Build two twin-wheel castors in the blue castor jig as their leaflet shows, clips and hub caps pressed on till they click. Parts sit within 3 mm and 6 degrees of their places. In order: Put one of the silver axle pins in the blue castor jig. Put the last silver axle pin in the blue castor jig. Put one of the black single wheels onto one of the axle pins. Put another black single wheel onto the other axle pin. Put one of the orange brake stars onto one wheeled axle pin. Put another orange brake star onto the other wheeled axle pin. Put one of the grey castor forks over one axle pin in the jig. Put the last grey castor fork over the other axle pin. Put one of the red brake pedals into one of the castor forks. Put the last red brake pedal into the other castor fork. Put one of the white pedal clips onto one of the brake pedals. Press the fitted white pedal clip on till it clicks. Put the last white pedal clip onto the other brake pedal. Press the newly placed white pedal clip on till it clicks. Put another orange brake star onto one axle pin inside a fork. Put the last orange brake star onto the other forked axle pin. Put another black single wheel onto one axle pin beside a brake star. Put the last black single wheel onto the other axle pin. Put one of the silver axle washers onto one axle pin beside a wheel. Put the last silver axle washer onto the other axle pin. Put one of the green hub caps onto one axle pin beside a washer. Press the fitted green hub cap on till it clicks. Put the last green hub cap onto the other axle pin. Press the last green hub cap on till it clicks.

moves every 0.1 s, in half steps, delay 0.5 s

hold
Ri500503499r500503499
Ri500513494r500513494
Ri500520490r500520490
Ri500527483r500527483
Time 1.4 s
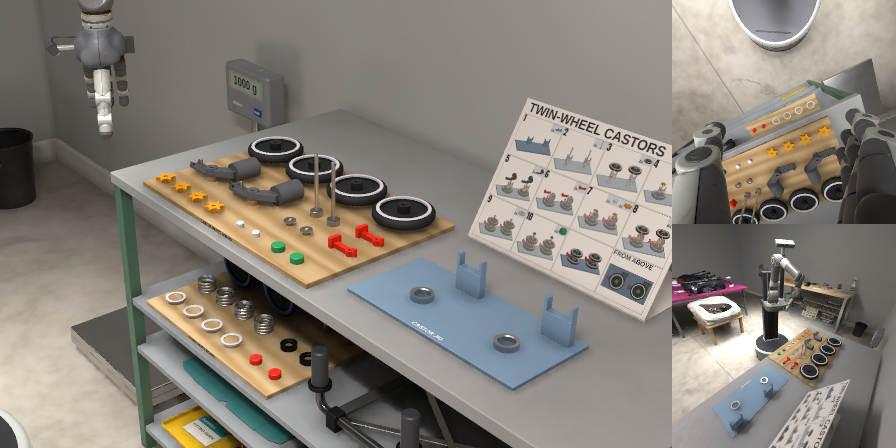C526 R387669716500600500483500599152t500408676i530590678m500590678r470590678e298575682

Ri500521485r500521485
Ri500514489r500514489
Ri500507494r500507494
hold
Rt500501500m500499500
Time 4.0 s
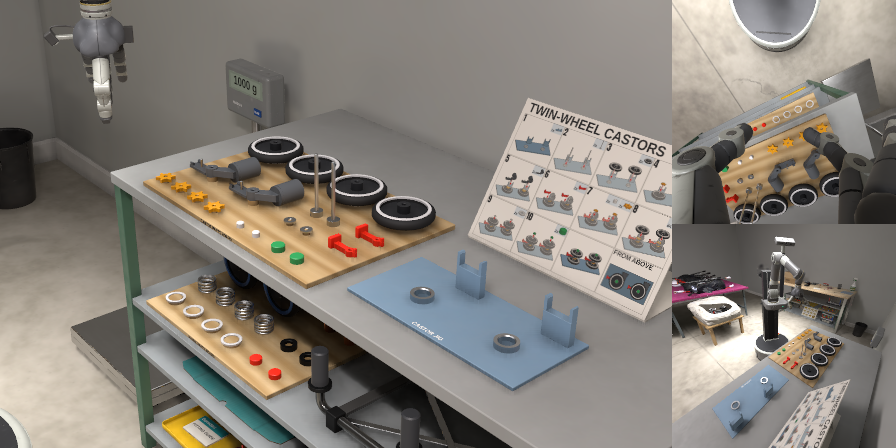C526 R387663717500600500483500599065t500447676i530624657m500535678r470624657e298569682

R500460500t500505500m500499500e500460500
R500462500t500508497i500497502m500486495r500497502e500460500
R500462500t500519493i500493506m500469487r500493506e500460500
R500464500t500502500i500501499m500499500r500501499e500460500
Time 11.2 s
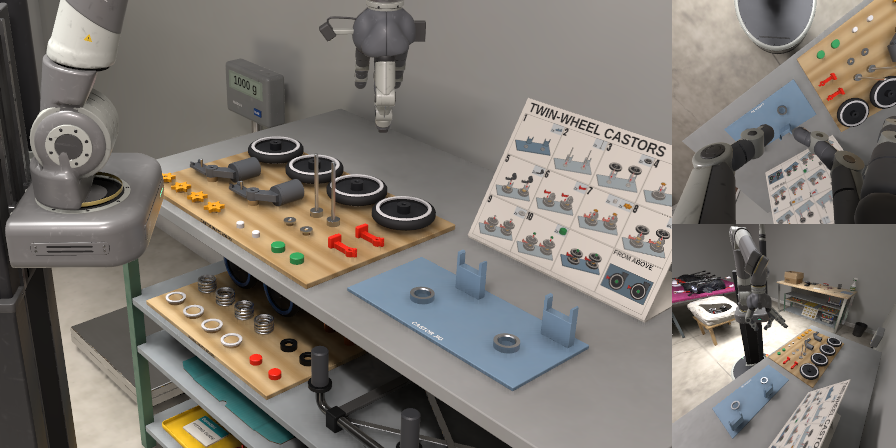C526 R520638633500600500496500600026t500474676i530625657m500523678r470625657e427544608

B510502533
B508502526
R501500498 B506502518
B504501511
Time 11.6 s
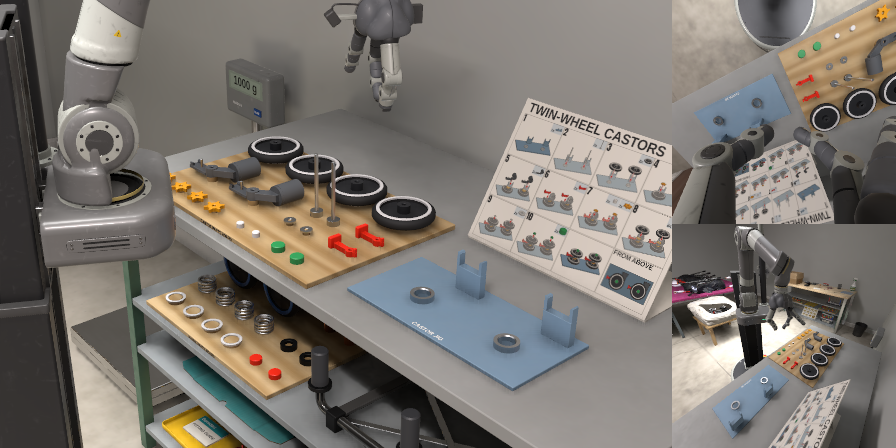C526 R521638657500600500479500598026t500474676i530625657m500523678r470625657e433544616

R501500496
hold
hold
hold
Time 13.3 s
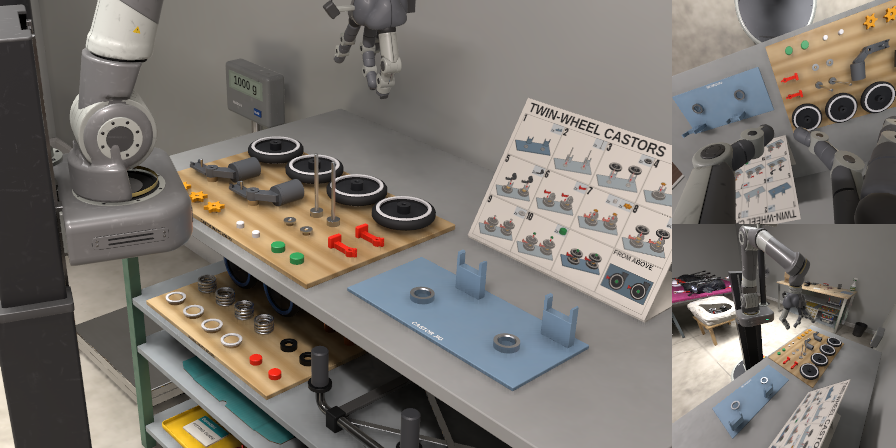C526 R520638671500600500468500595026t500474676i530625657m500523678r470625657e437543623

hold
R496494505500502500500
R490494514500506500500
R482512528502510501500
R474538541502514501500
R467560551502516501500
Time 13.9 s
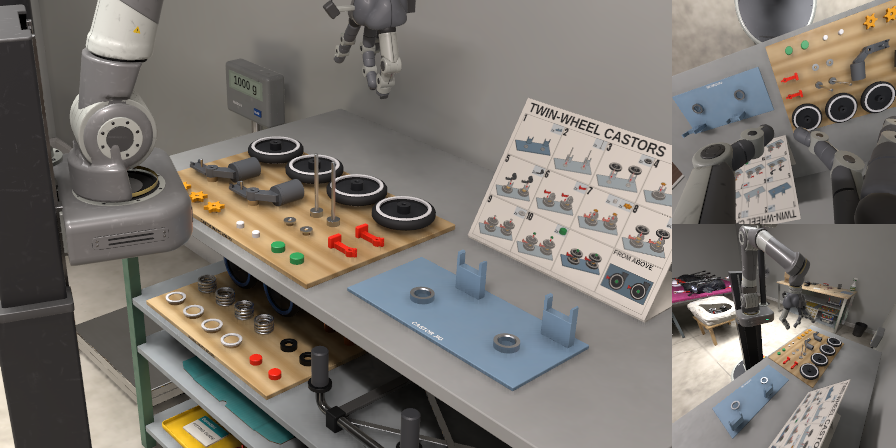C526 R520638671500600500468500595026t500474676i530625657m500523678r470625657e437543623

R464570556504518499500
R461574558504520499500
R462576556504522499500
R462578556504522499500
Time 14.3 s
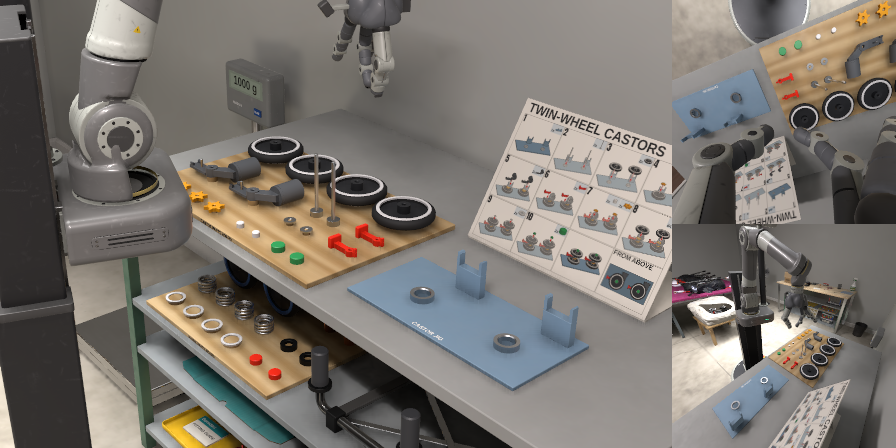C526 R517640675500600501474499597026t500474676i530625657m500523678r470625657e437543623

R463578552504520501500
R468576547506520502500
R475574539506518500500
R483560524504514499500
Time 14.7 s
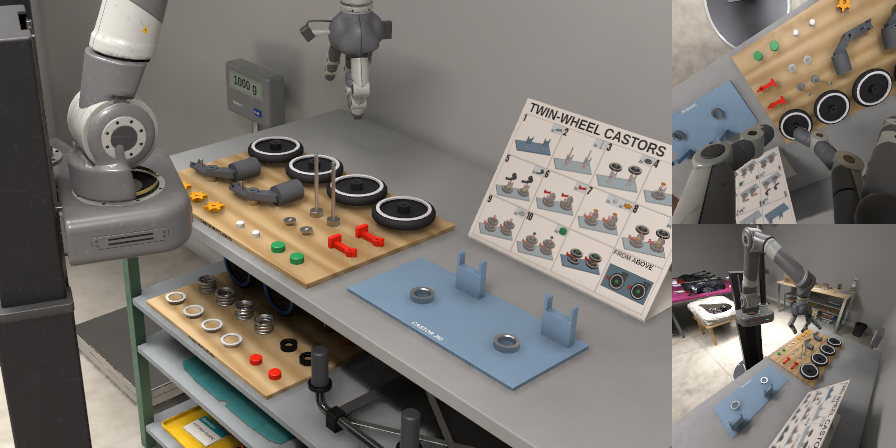C526 R510653686500600502486498599026t500474676i530625657m500523678r470625657e440545627

R491540512502508499500
R496520505502504499500
hold
hold
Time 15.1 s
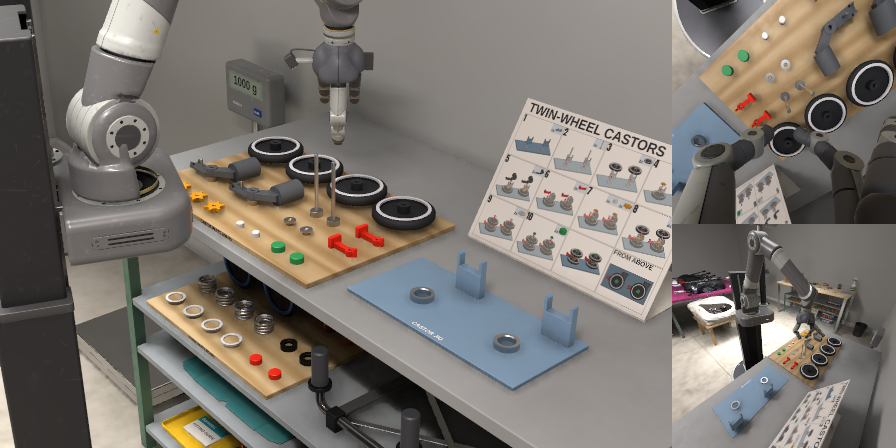C526 R503670698500600505503495600026t500474676i530625657m500523678r470625657e445548634

hold
R501500498
hold
R501500498
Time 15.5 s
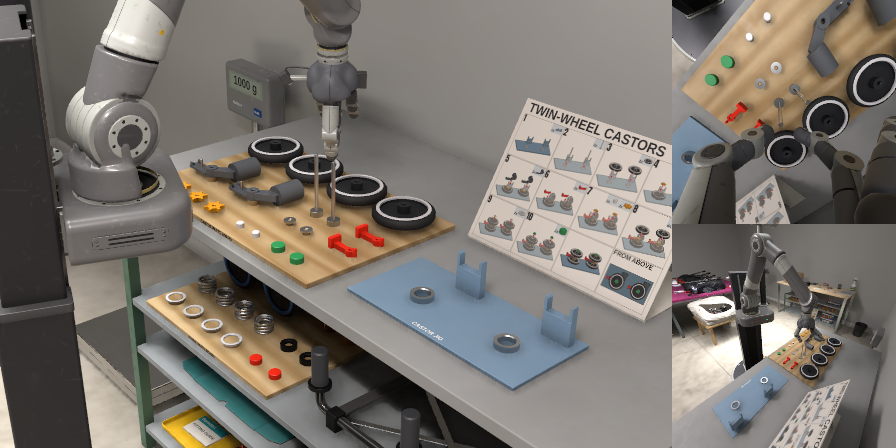C526 R500680702501600506510494599026t500474676i530625657m500523678r470625657e448550638

hold
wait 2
R500514500
R501530498
R501548498
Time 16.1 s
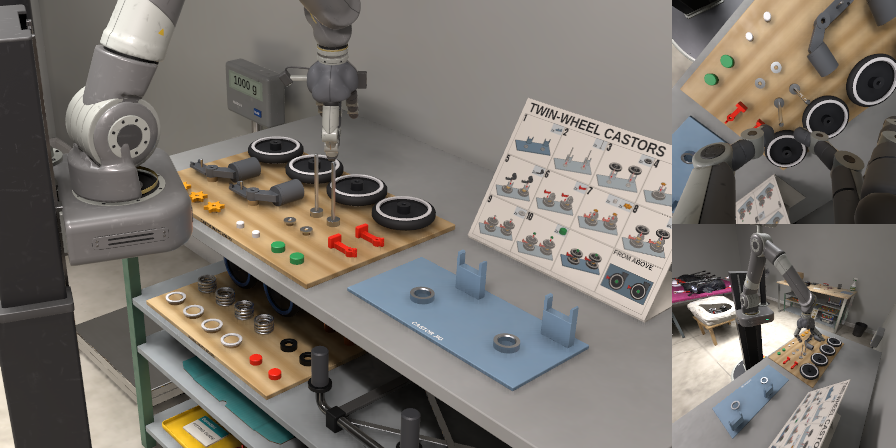C526 R500680701501600507510493599026t500474676i530625657m500523678r470625657e448550638

R500560500
R500568500
R500568500500500500500
R500562500
R501554498
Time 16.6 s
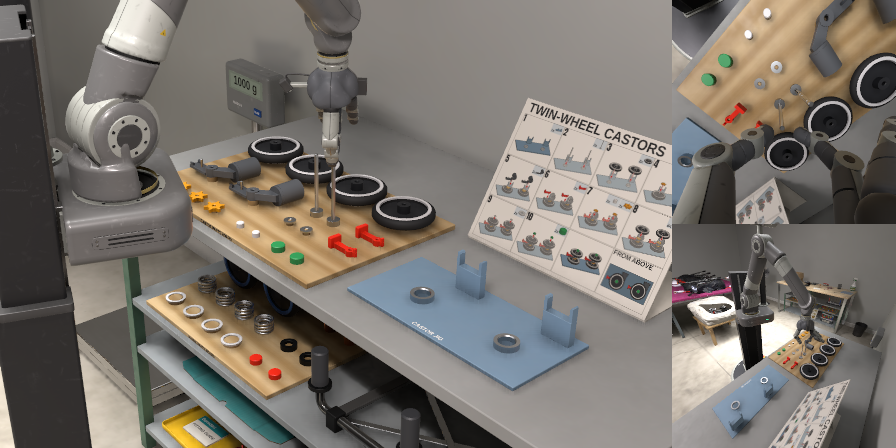C526 R500683701501600507510493599026t500474676i530625657m500523678r470625657e450551639

R499538498
R498522499
R500510500
R500502500
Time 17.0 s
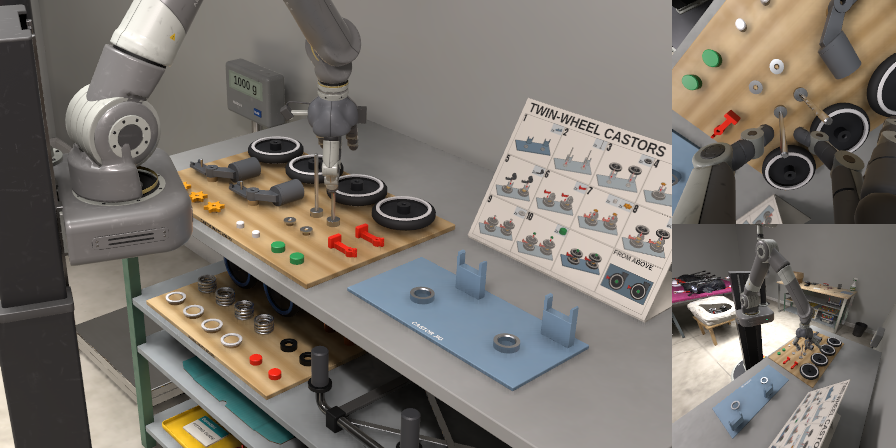C526 R500699701500600506510494599026t500474676i530625657m500523678r470625657e457557645

hold
hold
hold
hold
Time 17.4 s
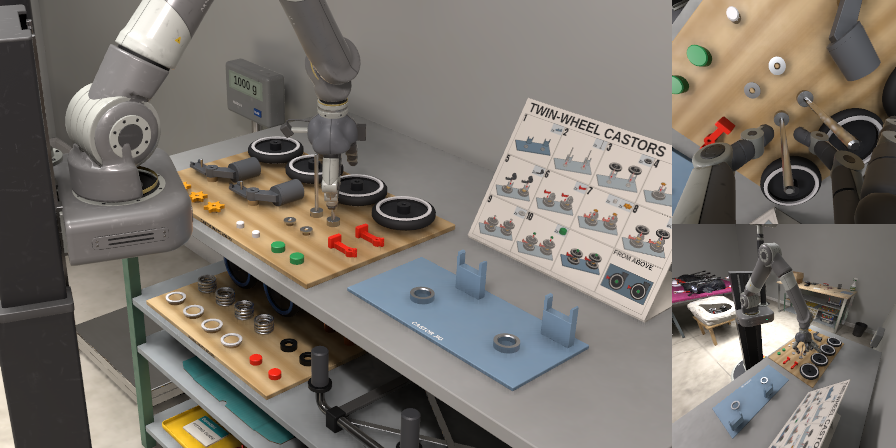C526 R500707701501600506510494599026t500474676i530625657m500523678r470625657e461561648

R499500502
hold
hold
hold
Rt500504500m500495500
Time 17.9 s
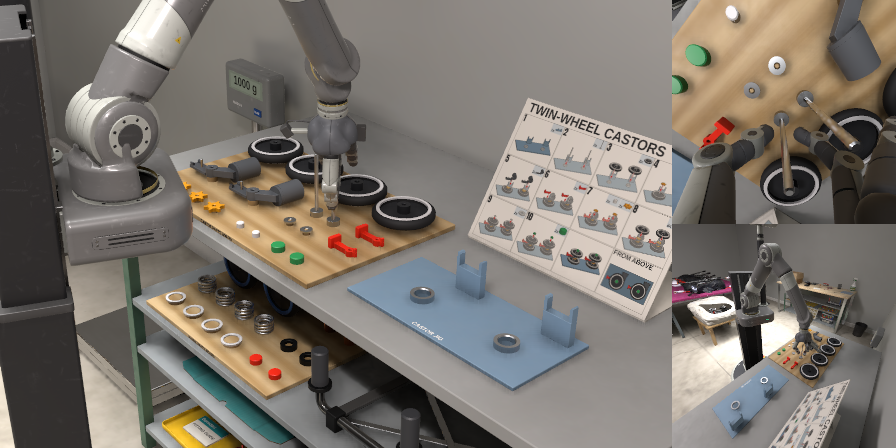C526 R500707701501600507510493599026t500474676i530625657m500523678r470625657e461561648

hold
Rt500504500m500495500
Rt500504500m500495500
Rt500504500m500495500
Rt500504500m500495500
Rt500504500m500495500
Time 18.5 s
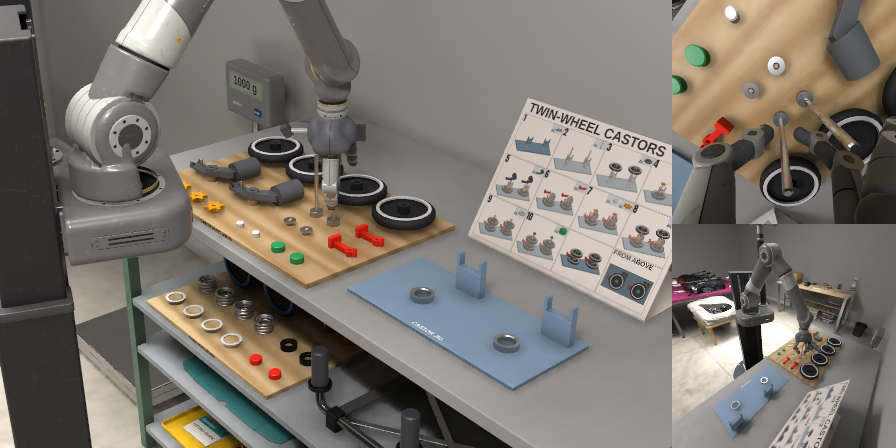C526 R500707701501600507510493599025t500475676i530625657m500523678r470625657e461561649

Rt500504500m500495500
Rt500504500m500495500
Rt500501500m500498499
Rt500503499i500499501m500494497r500499501
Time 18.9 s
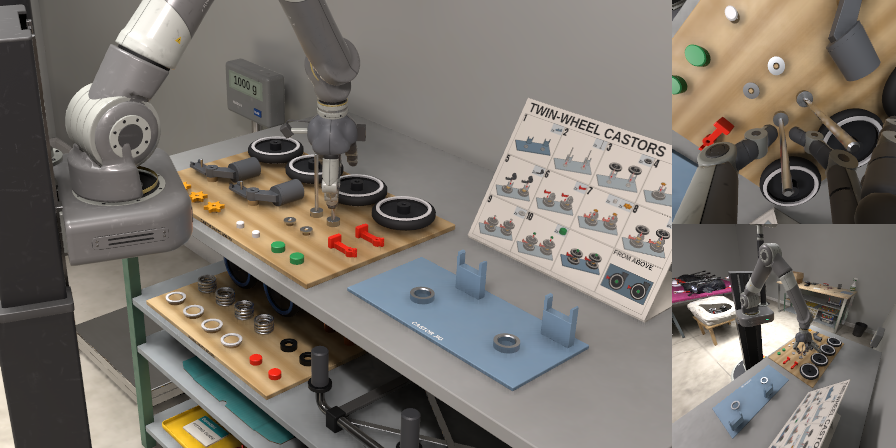C526 R500707701501600507510493599013t500480676i530625657m500516678r470625657e461561649

Rt500505497i500495504m500490495r500495504
Rt500507497i500491508m500488495r500491508
R500498500
R500490500i500492506r500492506
R500478500i500492506r500492506
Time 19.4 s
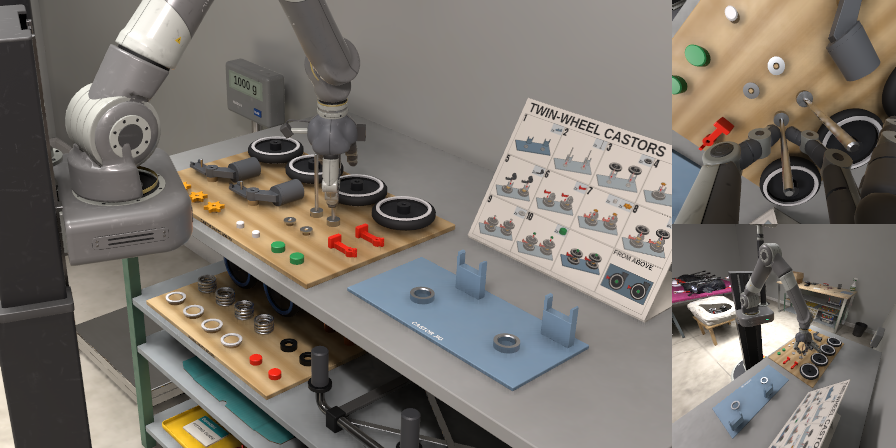C526 R500707701501600507510493599005t500483676i530625657m500512679r470625657e461561649

R504462495i500492505r500492505
R508446488i500492505r500492505
R519444470
R537456442i500494504r500494504
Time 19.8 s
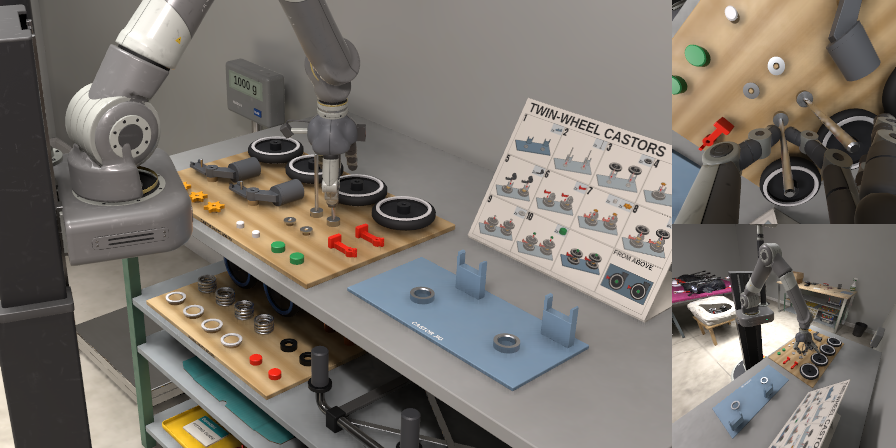C526 R500707701501600507510493599003t500484675i530617663m500510678r470617663e461561649

R550474422
R557490414
R557498412i500500499r500500499
R558502410
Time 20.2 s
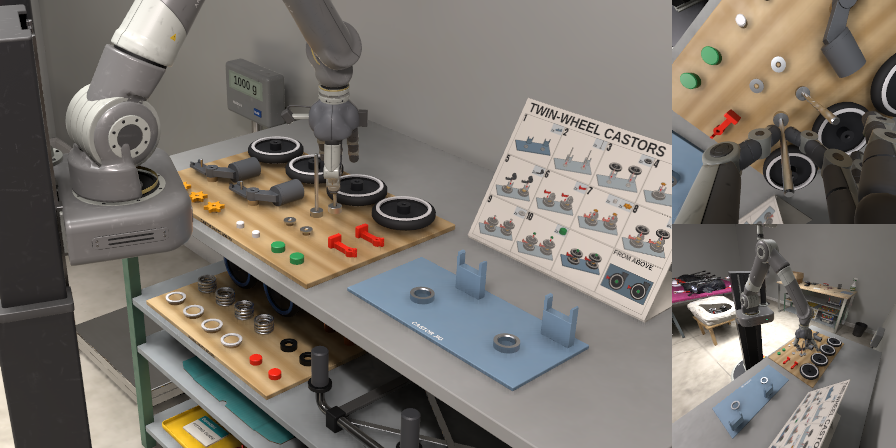C526 R501697700501600507510493599003t500484675i530606671m500510678r470606671e457557645

R558504410i500500499r500500499
R558504410i500495502r500495502
R557504412i500493503r500493503
R557504412
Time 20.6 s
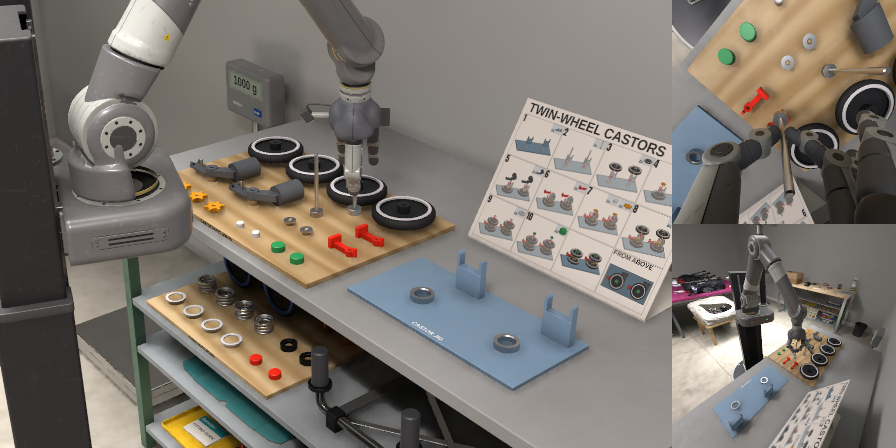C526 R512693682501600507510493599003t500484675i530602674m500510678r470602674e457553635

R558504410
R558504410
R555504411
R555504411
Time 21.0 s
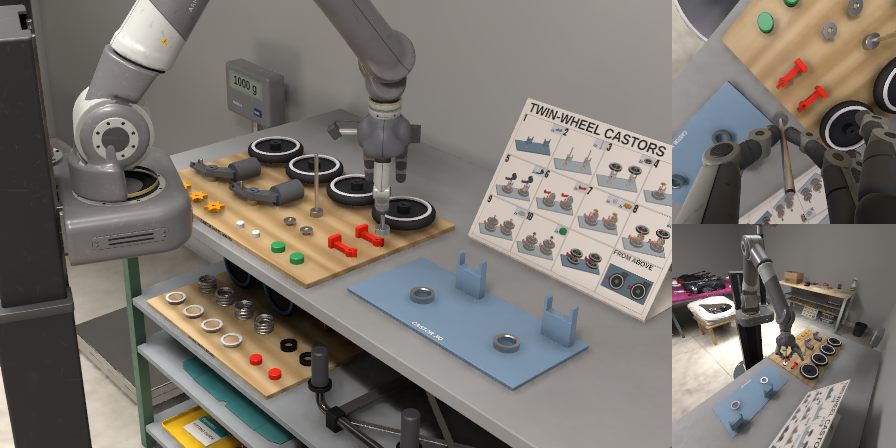C526 R525693663501600507510493599003t500484675i530599674m500510678r470599674e462554626

R558502410e529520471
R558504410
R557504412
R557504412
